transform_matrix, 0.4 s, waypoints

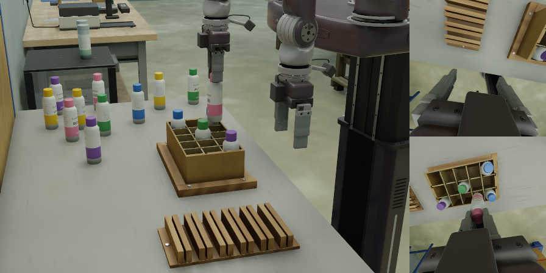R 325 -102 242, 1 0 -100, -16 -99 0, 26. L 303 238 196, 1 0 -100, -15 -99 0, 94. Base. Camera 906 1162 625, -37 -85 -37, -92 40 0
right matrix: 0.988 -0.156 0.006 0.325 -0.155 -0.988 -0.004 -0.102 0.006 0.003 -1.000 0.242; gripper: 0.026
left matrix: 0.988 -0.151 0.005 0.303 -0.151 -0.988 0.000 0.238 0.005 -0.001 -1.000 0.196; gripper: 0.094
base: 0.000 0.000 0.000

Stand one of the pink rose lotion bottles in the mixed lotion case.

right matrix: 0.988 -0.156 0.003 0.321 -0.156 -0.988 0.008 -0.107 0.001 -0.008 -1.000 0.193; gripper: 0.000
left matrix: 0.989 -0.151 0.006 0.302 -0.151 -0.989 0.001 0.238 0.006 -0.002 -1.000 0.196
